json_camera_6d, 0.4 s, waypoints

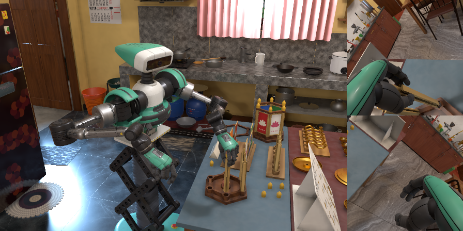R -39 243 1188, 1 92 40, 95 11 -29, 34, tips 15 22 124, 24 71 125, 6 71 125, -10 40 66, -21 39 60. L 253 221 1459, 11 92 36, -46 -27 84, 17, tips 16 -31 124, 21 -65 126, 4 -61 128, -10 -41 66, -22 -39 60. Base. Camera 1031, -2 -92 -40
{"right": {"position": [-0.039, 0.243, 1.188], "rotation": [0.309, -0.386, 0.869, 0.951, 0.113, -0.288], "gripper": 0.034, "thumb": [0.015, 0.022, 0.124], "index": [0.024, 0.071, 0.125], "middle": [0.006, 0.071, 0.125], "ring": [-0.010, 0.040, 0.066], "little": [-0.021, 0.039, 0.060]}, "left": {"position": [0.253, 0.221, 1.459], "rotation": [-0.881, 0.264, -0.394, -0.460, -0.274, 0.845], "gripper": 0.017, "thumb": [0.016, -0.031, 0.124], "index": [0.021, -0.065, 0.126], "middle": [0.004, -0.061, 0.128], "ring": [-0.010, -0.041, 0.066], "little": [-0.022, -0.039, 0.060]}, "base": [0.000, 0.000, 0.000]}

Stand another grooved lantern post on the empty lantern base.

{"right": {"position": [-0.039, 0.243, 1.188], "rotation": [0.309, -0.386, 0.869, 0.951, 0.114, -0.288], "gripper": 0.035, "thumb": [0.015, 0.022, 0.124], "index": [0.024, 0.071, 0.125], "middle": [0.006, 0.072, 0.125], "ring": [-0.010, 0.040, 0.066], "little": [-0.021, 0.039, 0.059]}, "left": {"position": [0.254, 0.230, 1.464], "rotation": [-0.880, 0.264, -0.394, -0.460, -0.274, 0.845], "gripper": 0.002, "thumb": [0.015, -0.037, 0.123], "index": [0.021, -0.065, 0.126], "middle": [0.004, -0.055, 0.126], "ring": [-0.010, -0.041, 0.066], "little": [-0.021, -0.039, 0.059]}, "base": [0.000, 0.000, 0.000]}
